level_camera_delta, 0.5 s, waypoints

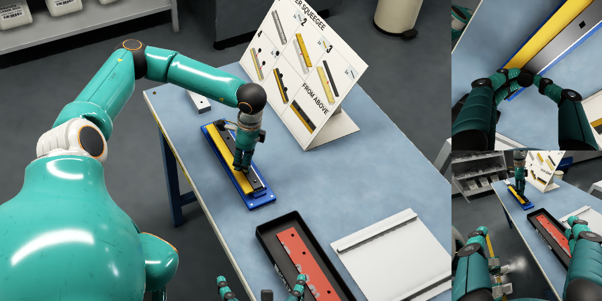R 70 877 401, 5 45 89, 100 -2 -4, 126, tips 0 -75 146, 12 74 147, -12 74 147. L 61 1052 826, -1 100 1, 37 0 93, 17, tips 0 17 145, 12 -18 147, -12 -16 146. Base. Camera 1120, 0 77 63, 100 -1 0

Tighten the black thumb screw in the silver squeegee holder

R500500500 L498500499500633501485t500476489i500522491m500519493 B500500500
